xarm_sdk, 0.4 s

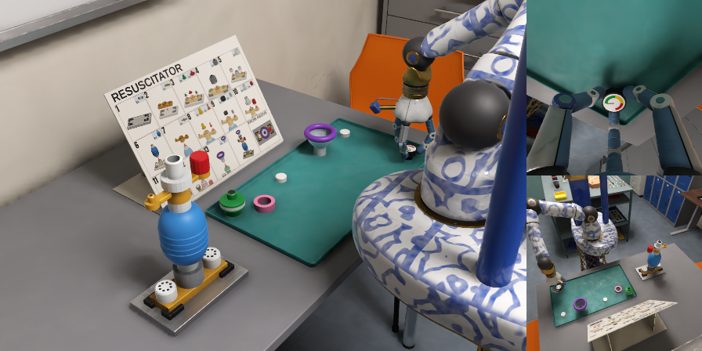R 325 -338 32, 0 0 -100, 11 -99 0, 33, tips 0 -24 147, 20 12 148, -23 13 147. Base. Camera -248 896 833, 54 -64 -55, -78 -63 -3
arm.set_servo_cartesian([325.3, -337.9, 31.6, 179.9, -0.1, 6.6])
arm.set_gripper_position(196)
arm.move_thumb(0.0, -23.7, 147.4)
arm.move_index(20.0, 11.7, 147.6)
arm.move_middle(-22.8, 13.0, 147.1)
base.move(0.0, 0.0, 0.0)

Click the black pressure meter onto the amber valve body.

arm.set_servo_cartesian([325.0, -337.8, 31.6, 179.9, -0.1, 6.6])
arm.set_gripper_position(83)
arm.move_thumb(0.0, 4.8, 130.9)
arm.move_index(-14.5, -8.6, 121.2)
arm.move_middle(11.7, -7.3, 122.7)
